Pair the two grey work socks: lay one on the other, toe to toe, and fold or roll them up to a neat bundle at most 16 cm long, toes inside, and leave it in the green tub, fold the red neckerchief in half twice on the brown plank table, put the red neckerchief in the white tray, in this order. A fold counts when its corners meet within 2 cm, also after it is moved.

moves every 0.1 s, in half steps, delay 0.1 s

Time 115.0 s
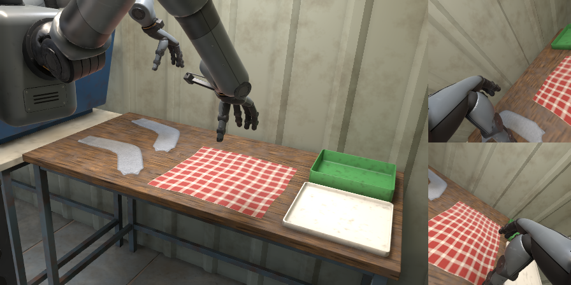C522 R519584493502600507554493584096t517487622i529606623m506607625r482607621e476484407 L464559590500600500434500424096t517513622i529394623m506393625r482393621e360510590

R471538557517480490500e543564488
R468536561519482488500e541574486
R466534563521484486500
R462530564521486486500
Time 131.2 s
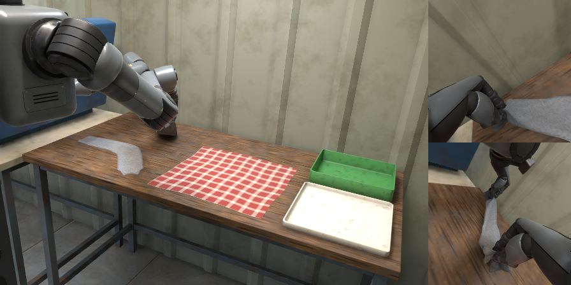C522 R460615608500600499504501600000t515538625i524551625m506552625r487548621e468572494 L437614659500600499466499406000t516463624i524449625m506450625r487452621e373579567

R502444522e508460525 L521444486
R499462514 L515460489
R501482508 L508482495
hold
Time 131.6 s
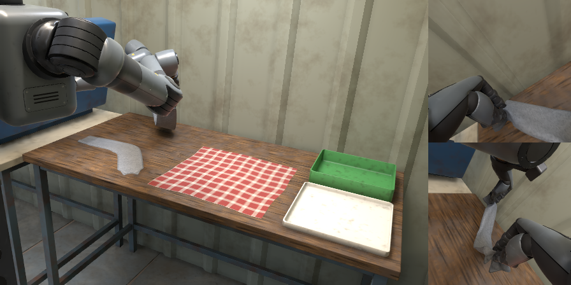C522 R460604612500600499505501600000t515538625i524551625m506552625r487548621e471564500 L440603656500600499466499406000t516463624i524448625m506450625r487452621e375577567

hold
hold
hold
hold
hold
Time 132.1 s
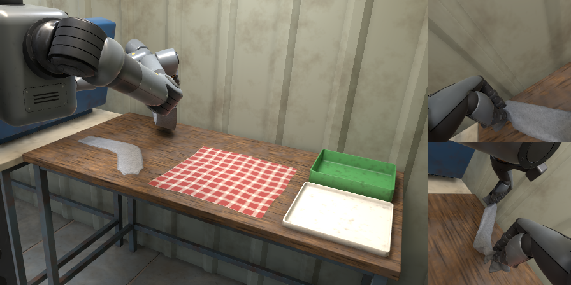C522 R461604613500600499505501600000t515538625i524551625m506552625r487548621e471563500 L440603656500600499466499406000t516463624i524448625m506450625r487452621e375576568

hold
hold
R502502498
R499502492 L497502492500498500500
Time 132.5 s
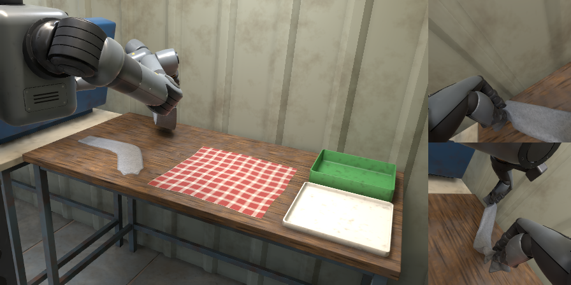C522 R461604613500600499505501600000t515538625i524551625m506552625r487548621e471563500 L440603656500600499466499406000t516463624i524448625m506450625r487452621e375576568

R492502477500496500500e522504482 L485502473500496500500
R482502458500492500500 L471502450500492500500
R472502436500490500500 L459502430500490500500
R467502425500490500500 L452502414500488500500
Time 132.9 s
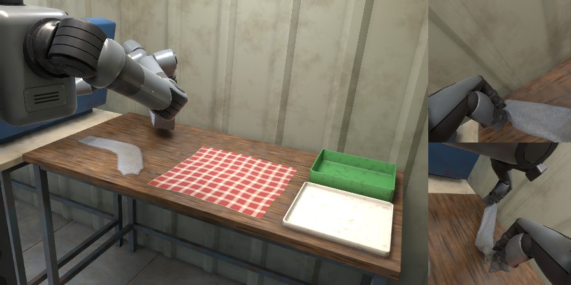C522 R458604606500600499501501600000t515538625i524551625m506552625r487548621e474565496 L436603649500600499470499405000t516463624i524448625m506450625r487452621e372581564

R466502421498488500500 L447502409498488502500
R464504421498488500500 L447502411498488502500e443540453
R464504421498488500500 L447504411498488502500e436534458
R465504423498488500500 L447506411498488500500e445532449
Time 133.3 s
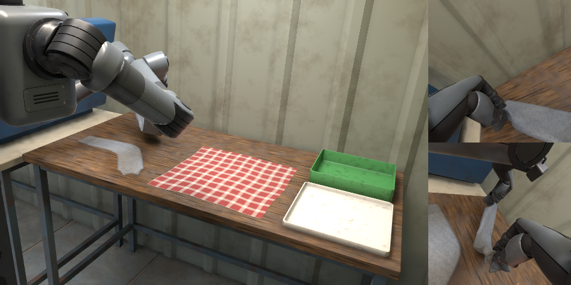C522 R450604589501600499492501600000t515538625i524551625m506552625r487547621e479573483 L425603630500600499479499402000t516462624i524448625m506450625r487452621e362593552

R465502423500488500500 L449504408498488500500e456528440
R465502423500486500500 L449502408498488502500e451522444
R467504423498486500500 L449502408498488502500e449518445
R469514427498488500500 L450512418498488500500e452516442
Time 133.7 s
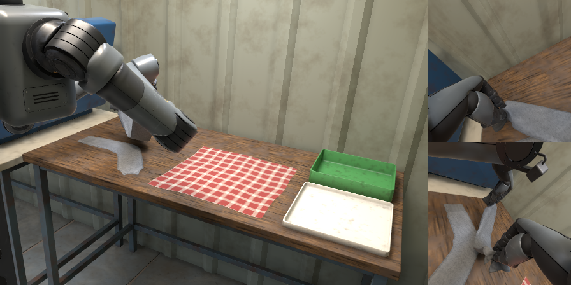C522 R442604572501600499483501599000t515538625i524551625m506552625r487547621e483577471 L413603610500600499487499401000t516462623i524448625m506450625r487452621e350599539

R478538442498492500500 L459538444498492500500
R490558455 L463560469498496502500
R499570464 L465572493
R505574465 L464574505
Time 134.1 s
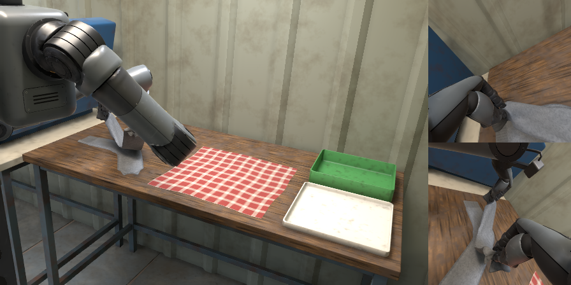C522 R438612560501600499478502598000t515538625i524551625m506552625r487547621e483581459 L404611600500600499493499400000t516462623i524448625m506450625r487452621e339601527

R504574459 L459572508
R502570458 L454568506
R498564462 L458562504
R499558470 L468556503
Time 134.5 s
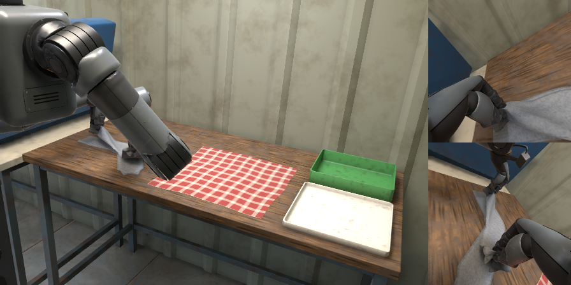C522 R438627551501600498478502598000t515538625i524551625m506552625r487547621e481585448 L395626601500600498493498400000t516462623i524448625m506450625r487452621e330600519

R498550478e496502476 L478548502
R499540486t505534484i498481491m500491495r500501501 L486538499t504470486i498520491m500509495r500499500
R501524490t503519492i499493497m500501498r499509502 L494520499t502484494i499507497m500498498r499492501
R501510492t502494498i501514501m500510499r498523502 L498508500t501507499i501486501m500484500r498483501
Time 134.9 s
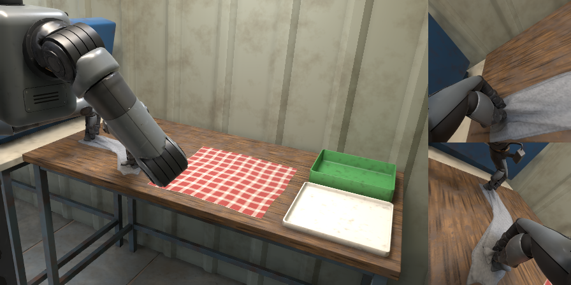C522 R438636547501600498478502598000t515538624i524552625m506552625r487548621e479586442 L391635602500600498493498400000t516462623i524448625m506450625r487451621e325599515

R503502494t501479499i502523500m500521500r498523500 Lt500520501i502476501m500479501r498475500
R503502494t502475500i502521499m500518500r499515499 Lt500524501i502479500m500483500r498482499
R503502494t500483500i501514498m500514500r499508498 Lt500516500i501486498m500487499r499490499
R503502494t500494500i501505499r500505499 L500502500t500505499i500495498m500493499r500495499
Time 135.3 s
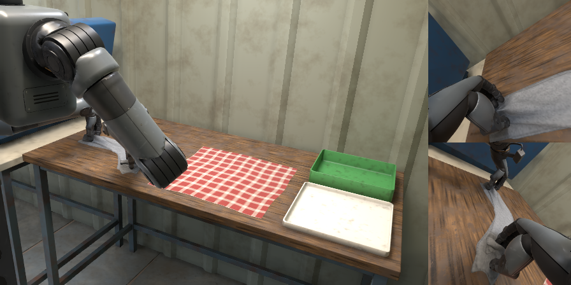C522 R438636545501600498478502598036t517520623i526573625m506572624r485572622e479586440 L390635602500600498493498400036t517481624i526427626m506429625r485427621e325599515

R501502494 Li500498499
R501502494
R503502494t500501500
R503502494
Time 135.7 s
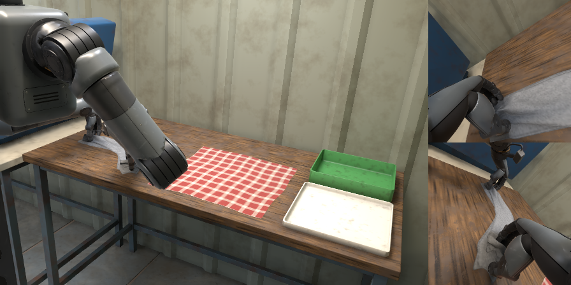C522 R439636544501600498478502598043t517517623i526576624m506576624r485576621e479586439 L390635602500600498493498400043t517483623i526424624m506424624r485424621e325599515

R501504494
R501504494 L500502500
hold
hold
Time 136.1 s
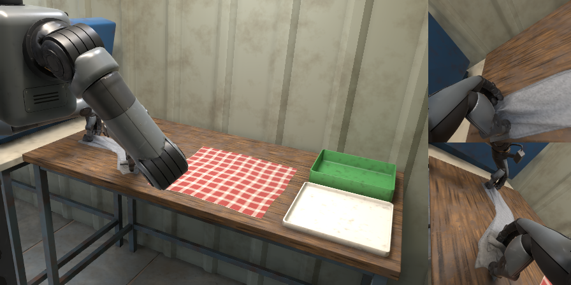C522 R439636542501600498478502598042t517518623i526576624m506576624r485576621e479585437 L390635602500600498493498400043t517483623i526424624m506424624r485424621e325599515

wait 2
R500478500t500496500i500504500m500504500r500504500 L502480500t500502500i500498500m500498500r500498500
R500452500500498500500 L502454500e497500514
R499432506500496500500 L502436500
R496428518500494500500 L502432502
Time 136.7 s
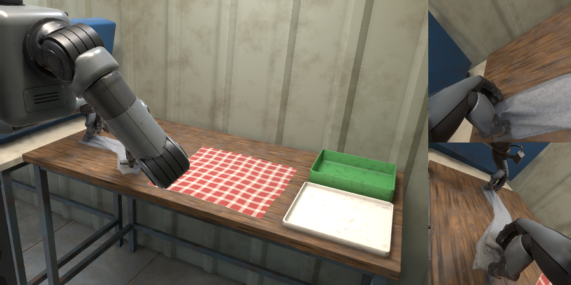C522 R439631543501600499478502597048t517515623i526579624m506579624r485579621e481584438 L390630602500600498493498400045t517484623i526422624m506422624r485422621e325599516

R485444554500482500500r500501500 L504450504
R474470587500470500500 L505476506
R472486605498464500500
R472492607500462500500
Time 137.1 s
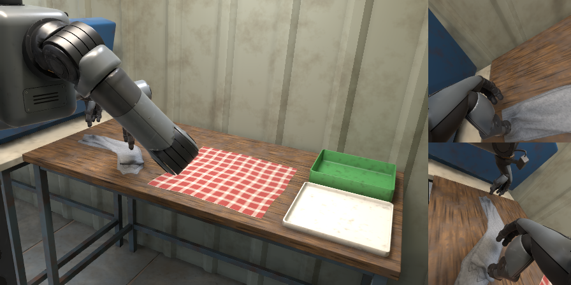C522 R436619553501600499465501594050t517514623i527580624m506580624r484580621e485581452 L391619602500600498493498400046t517485623i526422624m506422624r485422621e326599519

R472496605500464502500
R475504597500468502500
R482526570502476502500
R492548541502486500500
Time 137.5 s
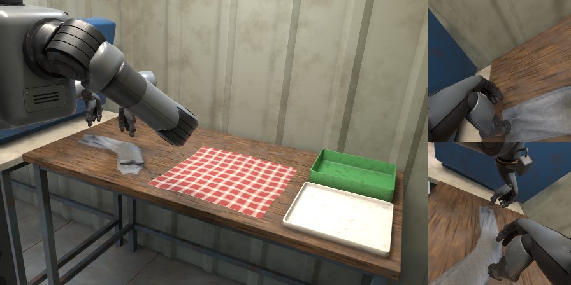C522 R430618575501600498442502581050t517514623i527580624m506580624r484580621e482574477 L391619602500600498493498400046t517485623i526422624m506422624r485422621e327599520

R500556516
R502548504
R502530498
R500512500 L502502500
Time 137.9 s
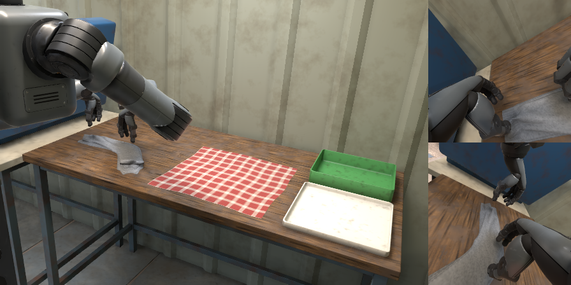C522 R429628581501600498437502577050t517514623i527580624m506580624r484580621e478575482 L391619602500600498493498400046t517485623i526422624m506422624r485422621e327599519

hold
hold
R500504500
R500520502500498500500
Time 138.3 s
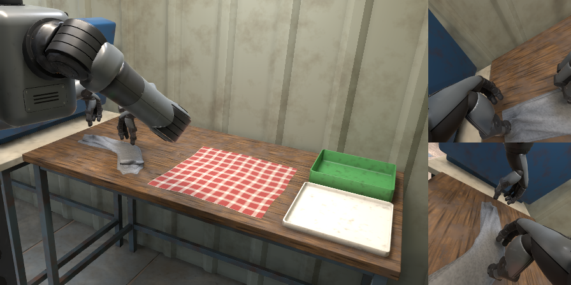C522 R429629581501600499437502578050t517514623i527580624m506580624r484580621e478576481 L391619602500600498493498400046t517485623i526422624m506422624r485422621e327599520

R501536506
R500538504500498500500 L500502500
R502534502
R502524500
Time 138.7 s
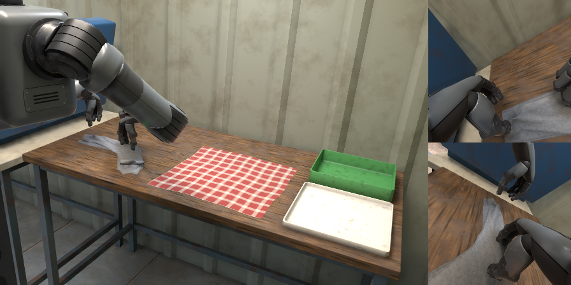C522 R429635582502600499436502577050t517514623i527580624m506580624r484580621e476577482 L391619602500600498493498400046t517485623i526422624m506422624r485422621e327599520

R500516500
R502514500
R502514498500498500500
Rm500500501
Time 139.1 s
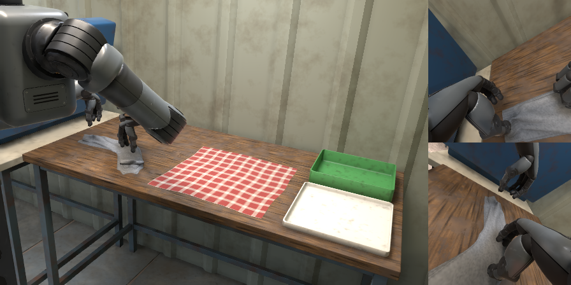C522 R429637582501600500436501577050t517513623i527579624m506580624r484580621e475577482 L391619602500600498493498400046t517485623i526422624m506422624r485422621e327599519

R502514498498500500500
hold
Rt500503501i500498501m500498501r500497500
R502512498498500500500t500505500i500495500m500495500r500495500
hold
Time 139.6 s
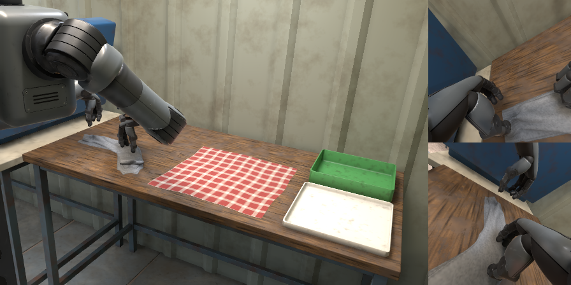C522 R428637582501600500435500576049t517513624i526579625m506579624r485579621e475578482 L391619602500600498493498400046t517485623i526422624m506422624r485422621e327599519

R504514498t500505500i500495500m500495500r500495500
Rt500505500i500496500m500496500r500495500
Ri500496500m500496500r500495500
Rt500505500i500495500m500496500r500495500
